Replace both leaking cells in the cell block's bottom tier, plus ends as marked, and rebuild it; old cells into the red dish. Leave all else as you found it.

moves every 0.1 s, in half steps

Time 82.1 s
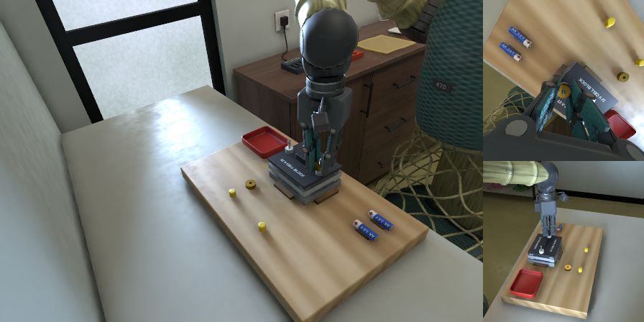C537 R530597373500600500411500546020e540503488

R500498500500388500500e463550517
R500498500500390500500
R500500500500392500500e469546511
R500498500500394500500
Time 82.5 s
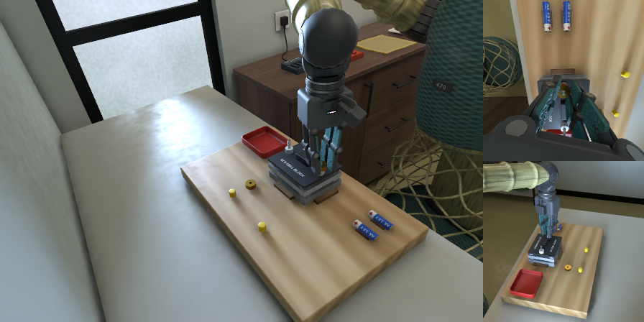C537 R530597373500600500406500467020e533513491

R500498500500392500500e474544506
R500498500502392501500
R500500500502394501500e479540504
R500500500500394500500
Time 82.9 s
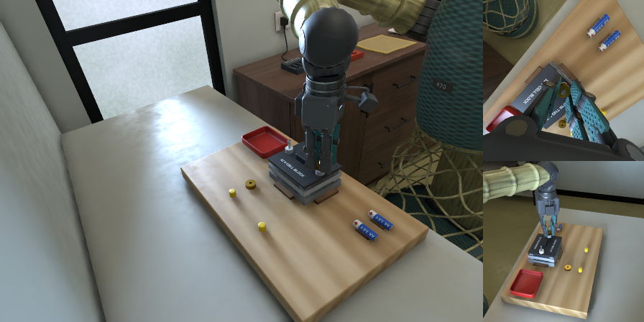C537 R530597373500600500458500409020e528522492

R500502500500392500500e482538506
R500500500500392500500e484538502
R500500500500394500500e485536500
R501500498500394500500e487534501
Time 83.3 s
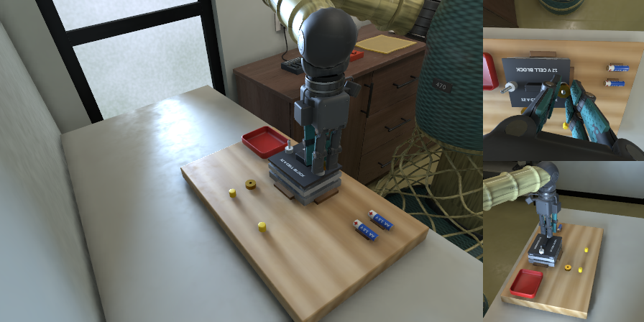C537 R530597373501600500537500407020e524530493

R500500500499394502500
R500498500499410502500e491524501
R500494500500450500500
R500496500
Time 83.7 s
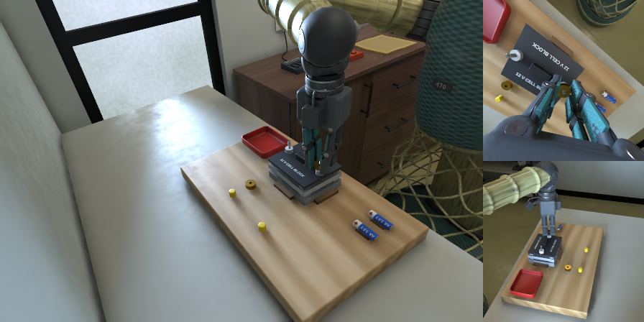C537 R530596373501600500578499438020e522535494

hold
R503496499
hold
hold
hold
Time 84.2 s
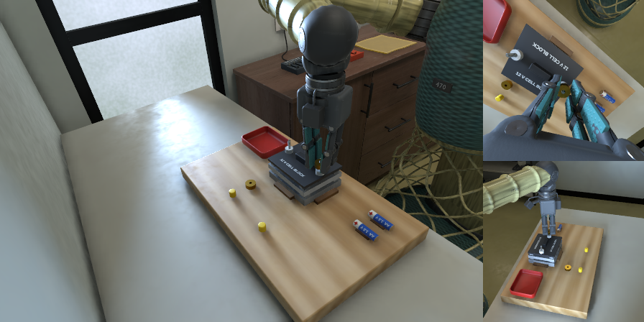C537 R530596373500600500578499438020e522534494

R500480500
R498462499500504500500
R492454492500524500500e511476494
R480462485500550500500e512476486
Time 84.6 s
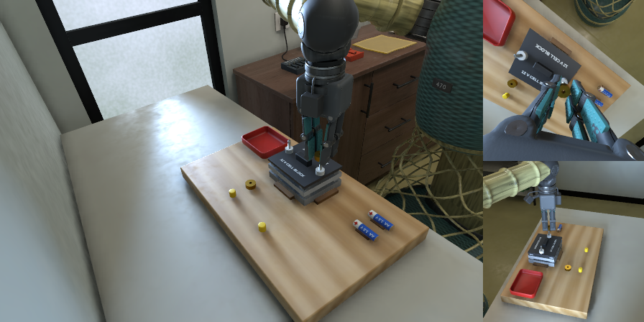C537 R529590373501600500573499432020e524531493

R469476476500578500500e516474476
R465490470500598500500e517476470
R463500470500608500500e518478466
R461500469499608502500e519478465
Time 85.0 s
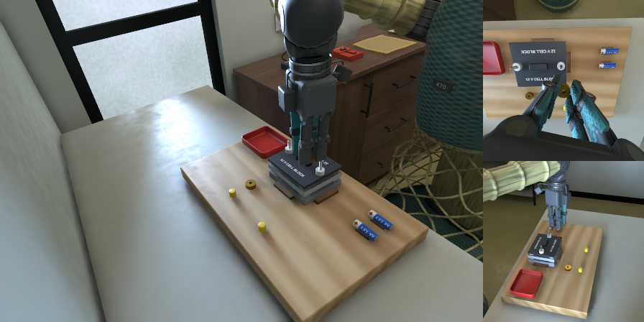C537 R521587367501600500513500401020e527526487

R462502471499608502500e518482466
R466506473499610502500e517482468
R469512476500610500500e519482469
R472520478500602500500e516490472
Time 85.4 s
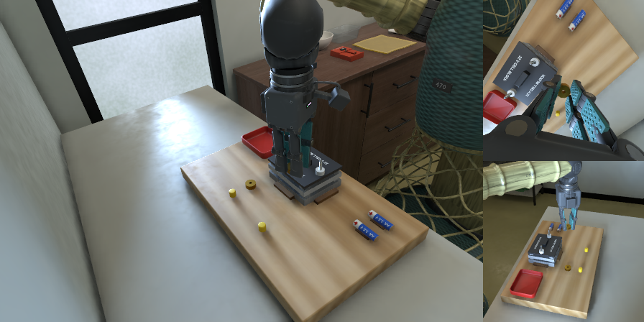C537 R514588361501600500436501423020e531522480

R475548481499570502500e504512474
R477578482499534502500e494534478
R486596488e487544484
R495590496e486540492
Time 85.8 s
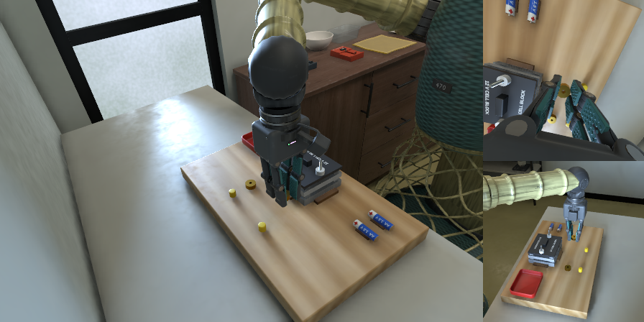C537 R509603357500600500415500448020e531528475

R499570502e488530497
R500544500500500500514e493522497
R500520500
R502506501
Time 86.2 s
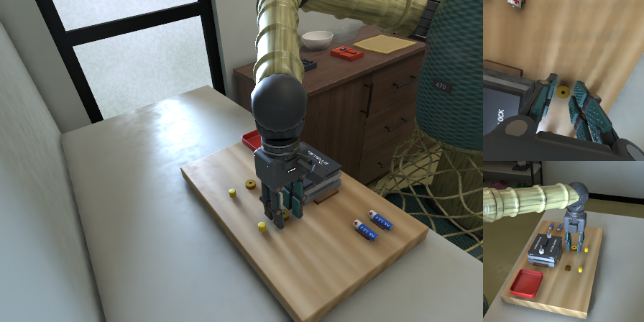C537 R509614358500600500415500448034e529533474

hold
hold
hold
R500470500
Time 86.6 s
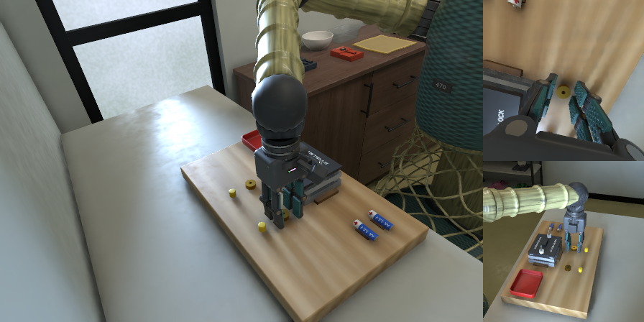C537 R509614358500600500415500448034e529533474

R500438500
R506412502e513460510
R514408508500500500496e511460515
R535420519
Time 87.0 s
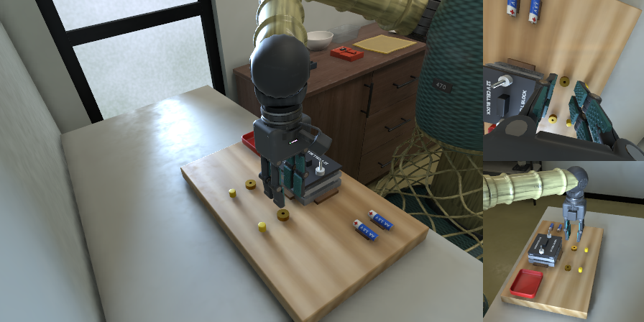C537 R510598358500600500415500448031e531525476

R560442533
R578466543500502500500e505456550
R579488545e501468550
R566500538e500478537
